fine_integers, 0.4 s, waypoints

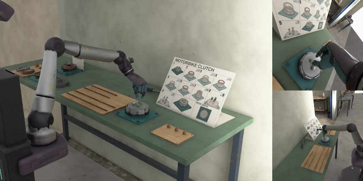R 593 -128 103, 0 0 -100, 37 -93 0, 4, tips 15 33 125, 16 60 125, 7 43 73, -10 39 65, -22 39 59. Base. Camera -635 -1314 787, 66 66 -36, 70 -71 0
59307,-12787,10298,30836,5965,-55,387,1500,3296,12463,1575,6049,12541,652,4316,7320,-985,3939,6500,-2171,3935,5891,0,0,0

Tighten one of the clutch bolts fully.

59287,-12871,9570,30849,5918,-35,430,1462,3247,12385,1554,6010,12515,649,4382,7426,-984,4039,6600,-2149,3951,5927,-7,-6,1
